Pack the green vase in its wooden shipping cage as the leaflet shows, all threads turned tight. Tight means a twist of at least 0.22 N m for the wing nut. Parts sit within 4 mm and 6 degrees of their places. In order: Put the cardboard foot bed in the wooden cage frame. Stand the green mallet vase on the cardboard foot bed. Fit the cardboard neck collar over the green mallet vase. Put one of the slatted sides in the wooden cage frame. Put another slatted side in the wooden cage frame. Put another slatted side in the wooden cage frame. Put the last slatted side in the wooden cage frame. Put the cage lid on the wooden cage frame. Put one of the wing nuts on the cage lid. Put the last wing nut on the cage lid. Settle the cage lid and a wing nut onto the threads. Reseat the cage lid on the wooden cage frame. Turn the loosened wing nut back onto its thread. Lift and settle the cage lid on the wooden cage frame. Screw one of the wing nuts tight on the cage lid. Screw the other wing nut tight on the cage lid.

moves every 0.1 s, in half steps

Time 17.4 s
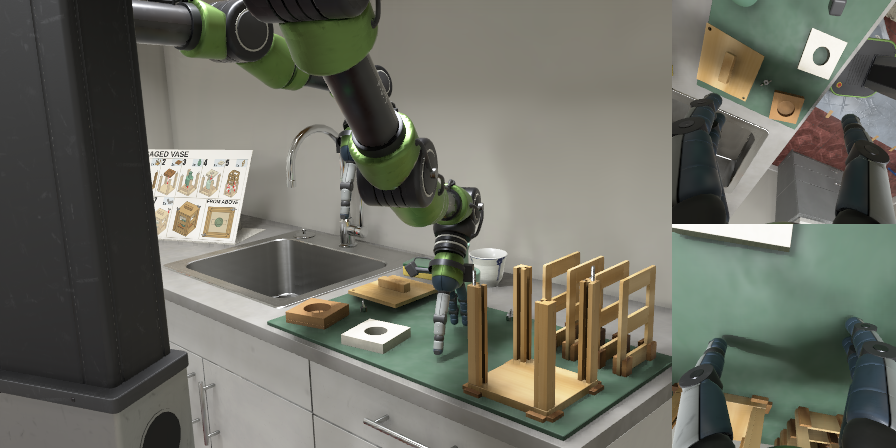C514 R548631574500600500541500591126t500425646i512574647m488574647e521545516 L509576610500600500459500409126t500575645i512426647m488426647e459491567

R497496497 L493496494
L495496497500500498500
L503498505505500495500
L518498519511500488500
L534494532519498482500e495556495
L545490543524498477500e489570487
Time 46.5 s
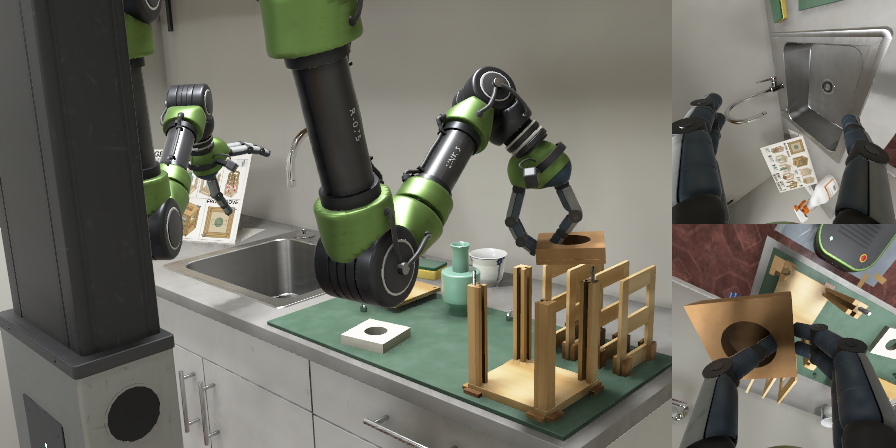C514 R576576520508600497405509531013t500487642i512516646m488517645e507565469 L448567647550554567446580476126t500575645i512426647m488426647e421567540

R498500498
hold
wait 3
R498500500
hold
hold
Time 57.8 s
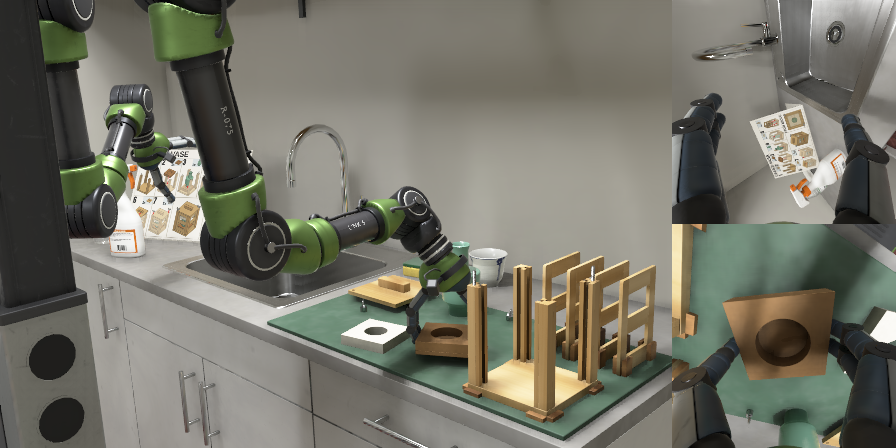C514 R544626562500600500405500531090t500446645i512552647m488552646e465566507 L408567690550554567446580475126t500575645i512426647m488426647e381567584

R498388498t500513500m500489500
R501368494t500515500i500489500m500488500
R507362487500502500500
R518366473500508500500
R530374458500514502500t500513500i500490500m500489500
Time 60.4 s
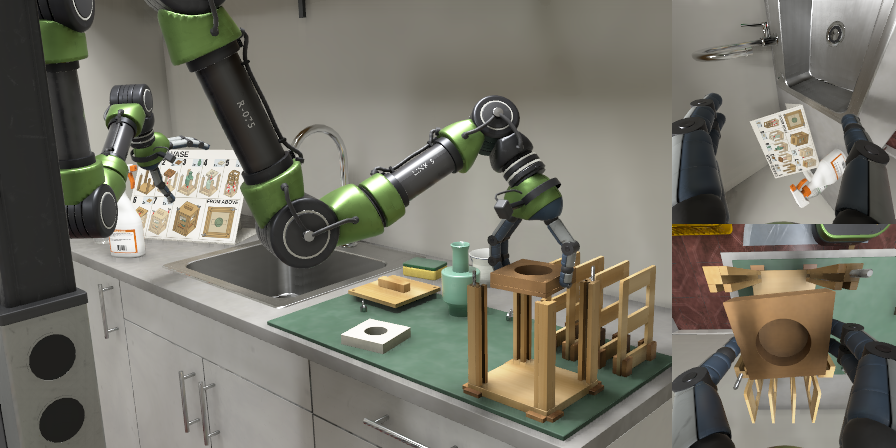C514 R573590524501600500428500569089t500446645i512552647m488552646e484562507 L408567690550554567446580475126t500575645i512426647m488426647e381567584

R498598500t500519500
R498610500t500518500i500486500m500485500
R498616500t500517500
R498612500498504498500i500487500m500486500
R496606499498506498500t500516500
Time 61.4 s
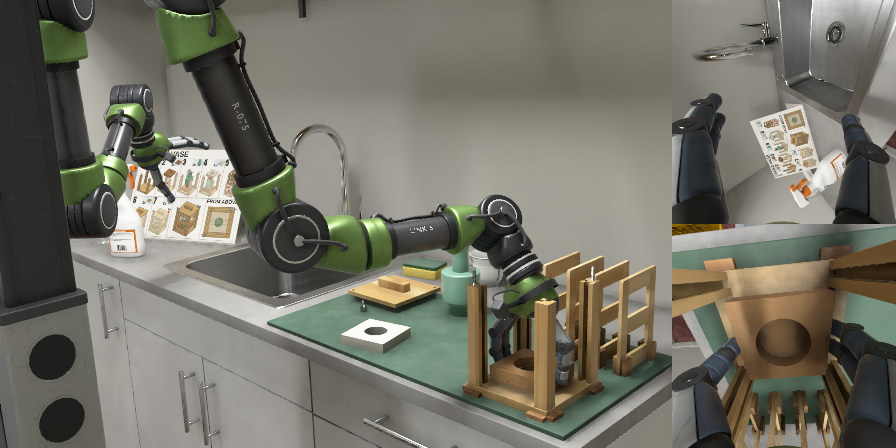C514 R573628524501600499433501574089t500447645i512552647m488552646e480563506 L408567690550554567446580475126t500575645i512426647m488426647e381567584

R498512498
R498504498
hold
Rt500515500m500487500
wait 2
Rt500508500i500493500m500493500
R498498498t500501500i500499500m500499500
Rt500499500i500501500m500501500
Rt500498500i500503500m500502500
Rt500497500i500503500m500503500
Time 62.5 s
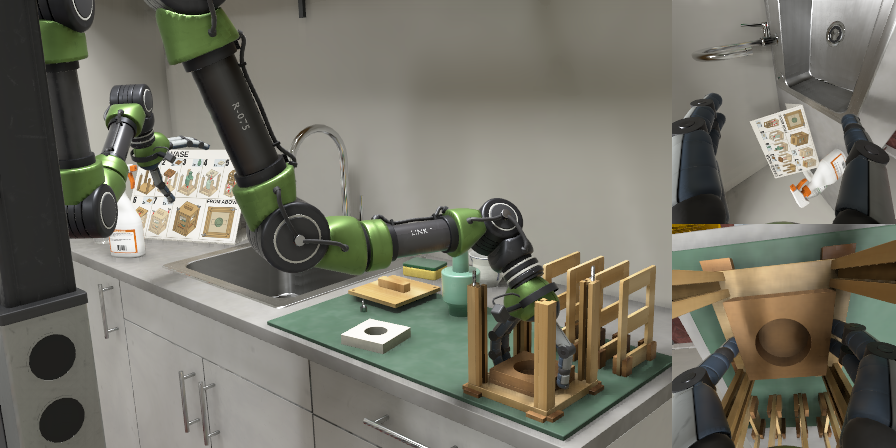C514 R573629524501600499433501574094t500444645i512554646m488554646e480563506 L408567690550554567446580475126t500575645i512426647m488426647e381567584

Rt500494500i500507500m500507500
Rt500490500i500509500m500510500
R498498500t500493500m500508500
R498488500i500504500m500504500
R498472500
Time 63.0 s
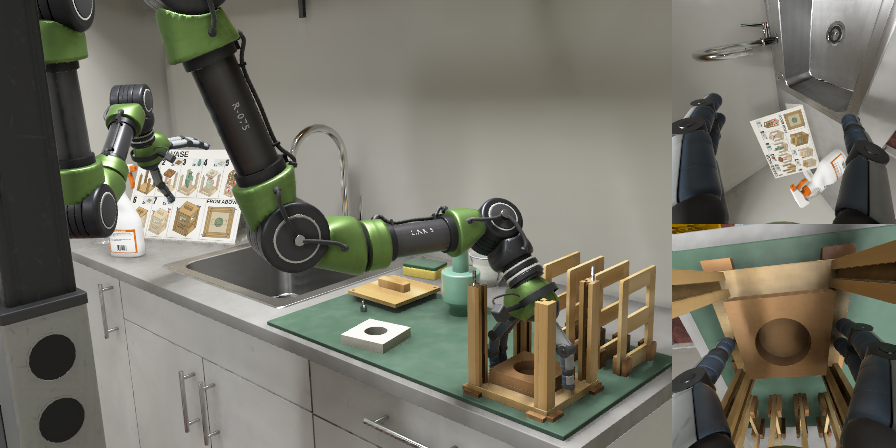C514 R573629524501600499433501574112t500435645i512564647m488564646e480563506 L408567690550554567446580475126t500575645i512426647m488426647e381567584

R498444500
R498414500
R498386498
R498368498
R498358500
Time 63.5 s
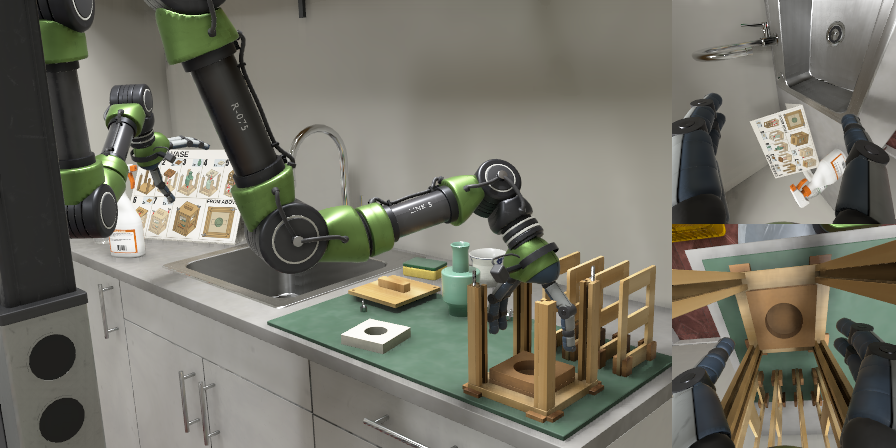C514 R573610524501600499433501574112t500435645i512564647m488564646e480563506 L408567690550554567446580475126t500575645i512426647m488426647e381567584

R500356502t500503500i500498500m500497500
R497370514t500511500i500490500m500489500
R495390532t500513500i500488500m500487500
R488424561500498502500t500513500i500488500m500487500
R485458591500496500500t500513500i500488500m500487500
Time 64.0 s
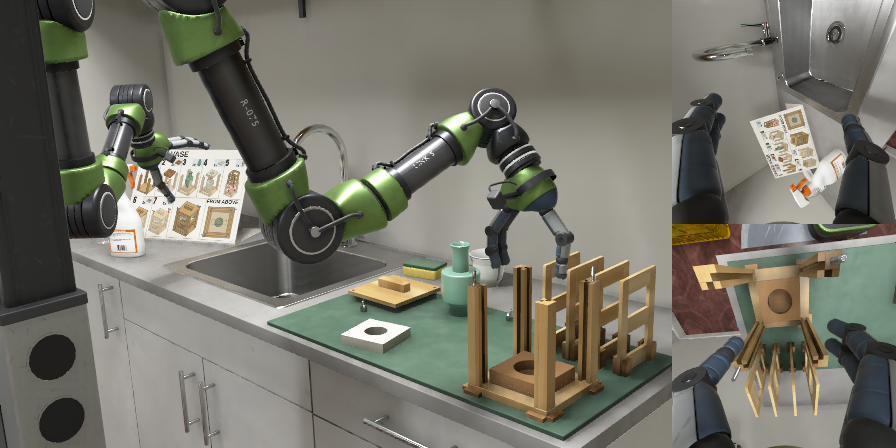C514 R572584529501600499433501574088t500447645i512553647m488552646e486561510 L408567690550554567446580475126t500575645i512426647m488426647e381567584

R481486617500494500500t500513500i500488500m500487500
R478504632500492500500t500506500i500488500m500494500
R476512640502492502500t500505500i500495500m500495500
R476516640502492502500t500501500i500499500m500499500
R478516641502494500500t500510500i500495500m500492500
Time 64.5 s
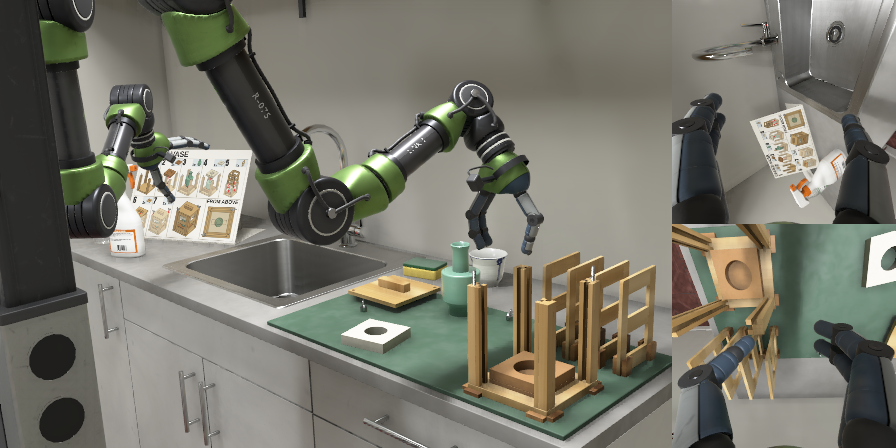C514 R568584556501600499429501571065t500459645i512541647m488541646e489557521 L408567690550554567446580475126t500575645i512426647m488426647e381567584

R478516641502494500500t500501500i500499500m500499500
R476516640502494500500t500510499i500491500m500492500
R476516640502492500500t500498500i500499500m500501500
R476514640502492500500
R476514640502492500500i500503500
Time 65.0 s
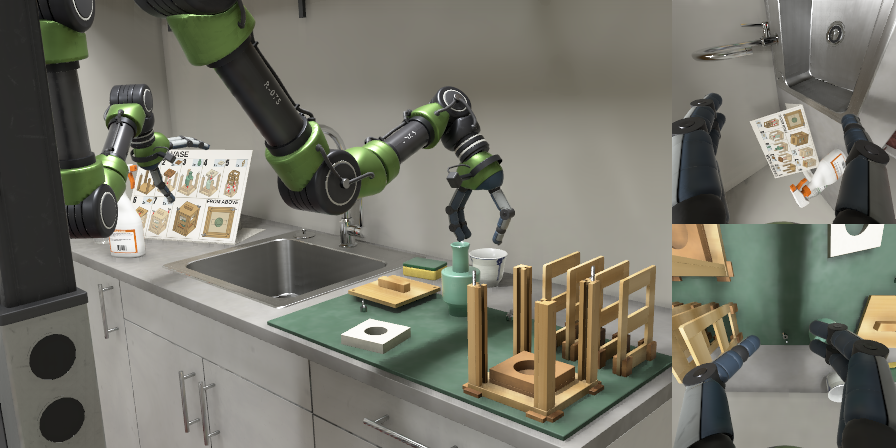C514 R564588587500600499426501567056t500463645i512536647m488537646e492549537 L408567690550554567446580475126t500575645i512426647m488426647e381567584

R477512634502494500500
R478512622502494500500
R483510599502494498500
R488506571
R493502539
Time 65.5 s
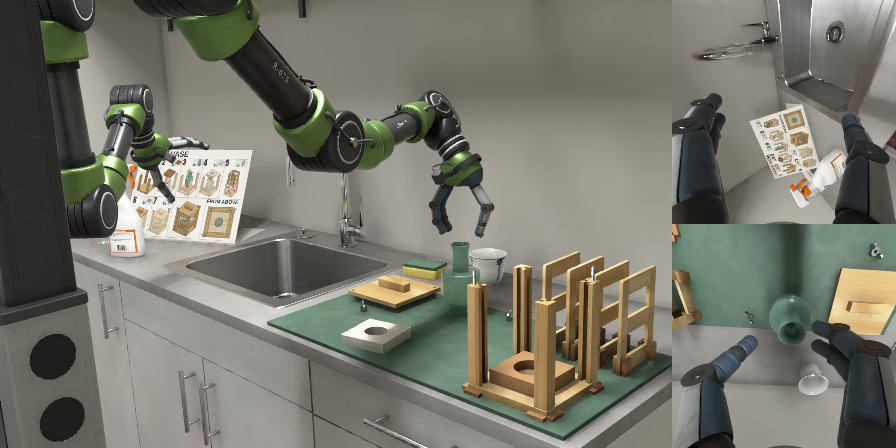C514 R560591612500600499423501563060t500461645i512538647m488538646e495536553 L408567691550554567446580475126t500575645i512426647m488426647e381567584

R496500516
hold
hold
hold
hold
hold
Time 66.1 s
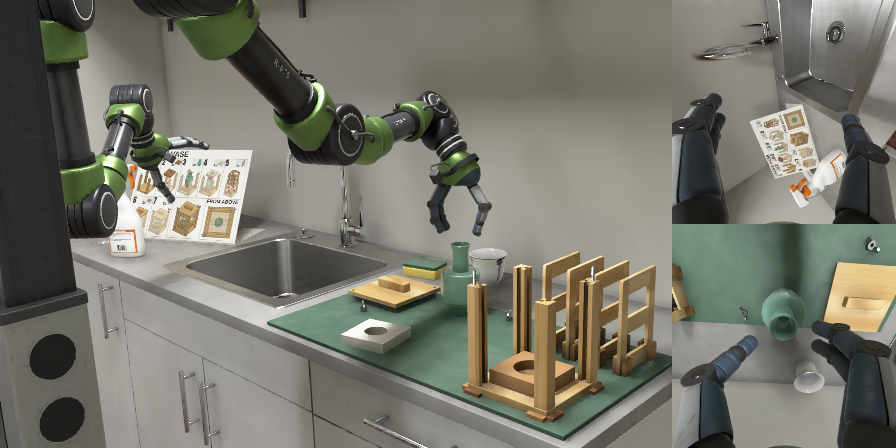C514 R559591615501600500423500563060t500461645i512538647m488538646e495534555 L408567690550554567446580475126t500575645i512426647m488426647e381567584

R499510496
R499524496
R499544496
R499554496
R499556496
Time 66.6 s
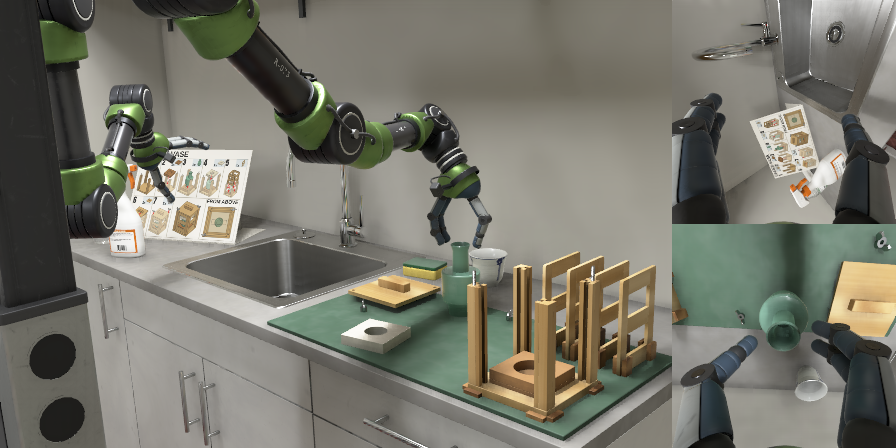C514 R559599615500600500423500563060t500461645i512538647m488538646e496534555 L408567690550554567446580475126t500575645i512426647m488426647e381567584

R498548498t500504500i500496500m500496500
R498532498t500512500i500488500m500488500
R498518498t500512500i500488500
Rt500512500i500488500m500488500
Rt500512500i500488500m500488500
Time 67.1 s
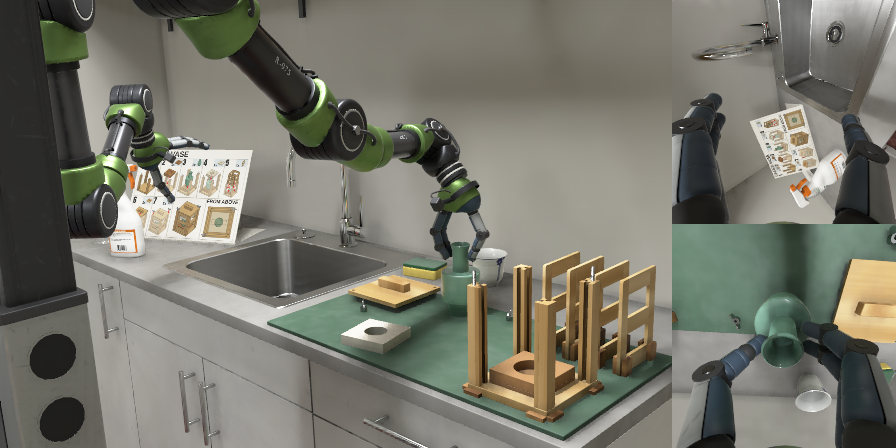C514 R559605615501600500423500563034t500474645i512525647m488525646e496533556 L408567691550554567446580475126t500575645i512426647m488426647e381567584

Rt500503499i500497499m500498499
Rt500510496i500492497m500493498
Rt500519491i500486494m500487495
Rt500526488i500480493m500481493
Rt500523489i500481493
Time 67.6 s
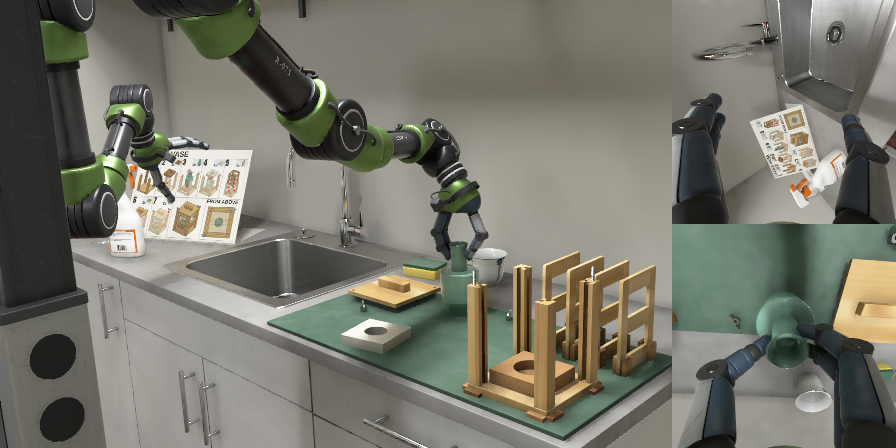C514 R559605615500600500423500563023t500481643i512521646m488520645e496533556 L408567691550554567446580475126t500575645i512426647m488426647e381567584

Rt500524489i500478492m500480493
hold
Rt500523490
hold
hold
R499496494
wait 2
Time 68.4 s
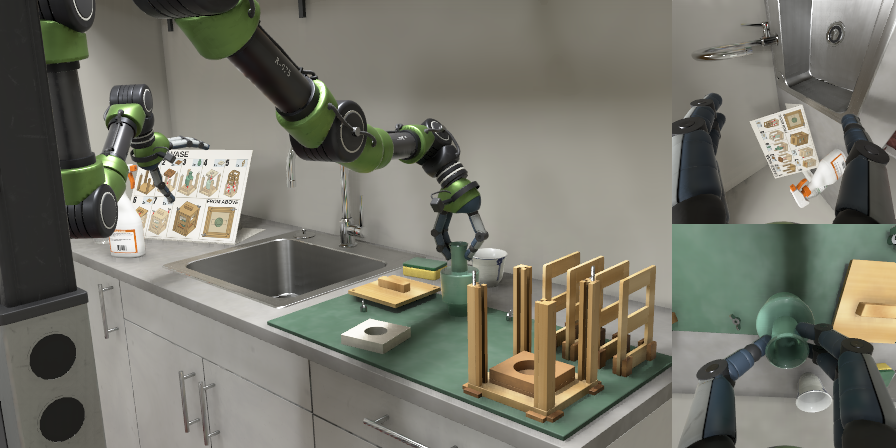C514 R559605614500600500423500563023t500481643i512521646m488520645e496533556 L408567691550554567446580475126t500575645i512426647m488426647e381567584

hold
R499490496
R499482494
R502464484
R503444470500498500500
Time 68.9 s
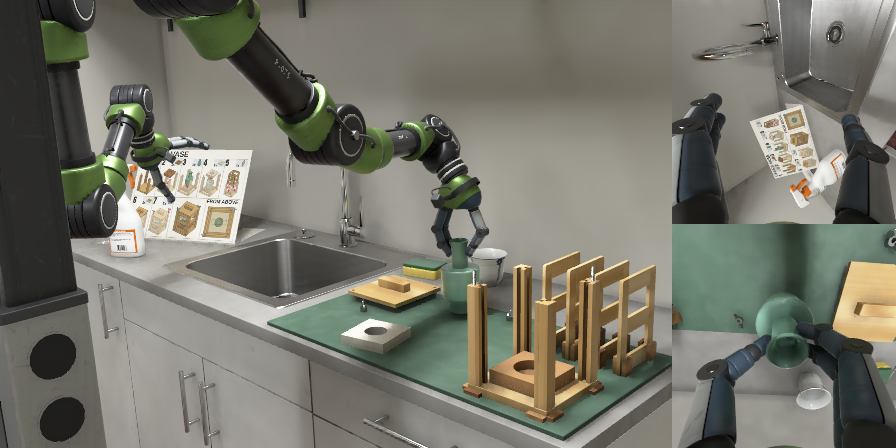C514 R560602613501600500423500563023t500481643i512521646m488520645e496534555 L408567691550554567446580475126t500575645i512426647m488426647e381567584

R506418446
R509402426
R513390409500498500500
R515388399500496502500
R516388393
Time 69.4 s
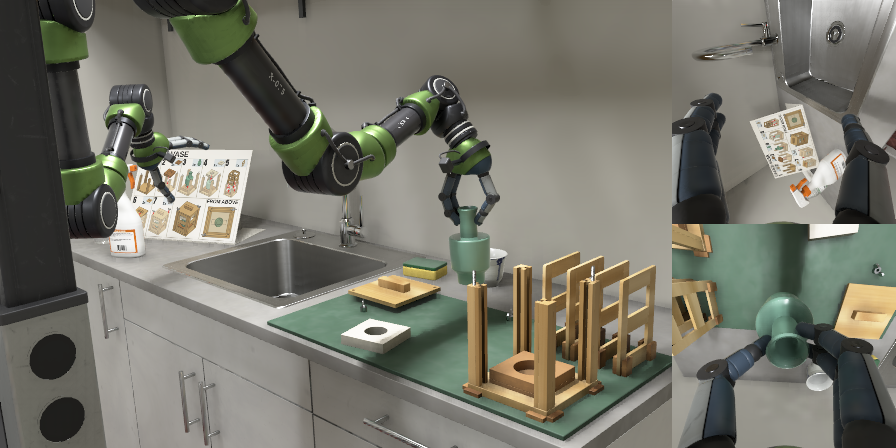C514 R562581597500600501421500562023t500481643i512521646m488520645e493544544 L408567690550554567446580475126t500575645i512426647m488426647e381567584

R515392389498496502500m500480492
R516396385498496500500
R518402379498496500500
R519414371500496500500
R521424365500496502500
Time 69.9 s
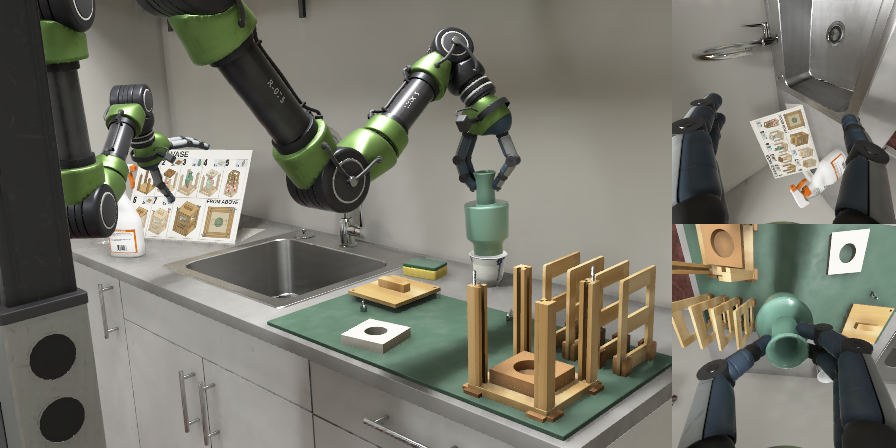C514 R566560572501600501419500559022t500481643i512521646m488520645e495549534 L408567691550554567446580475126t500575645i512426647m488426647e381567584

R522440359498496502500
R521452355498496500500
R522472351498494500500
R522486351
R520498359498494500500
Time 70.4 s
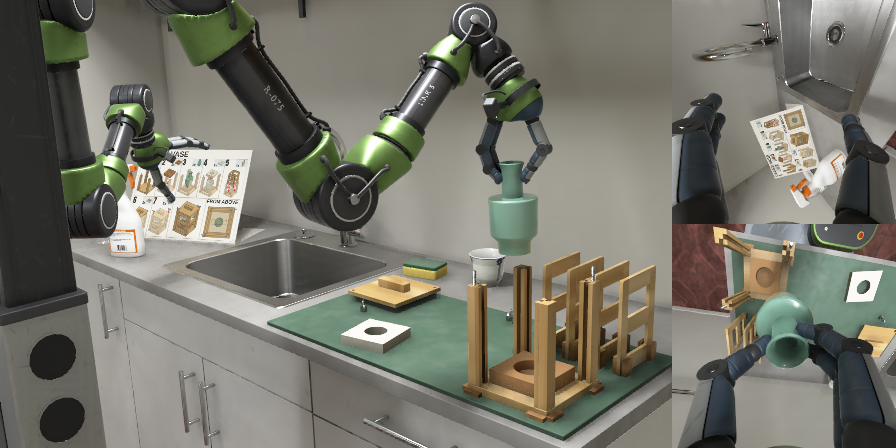C514 R571553541500600500417500556022t500481643i512521646m488520645e498553521 L408567690550554567446580475126t500575645i512426647m488426647e381567584

R517504373
R512506402
R507506432500498500500
R502502464
R500500484t500523491m500479491
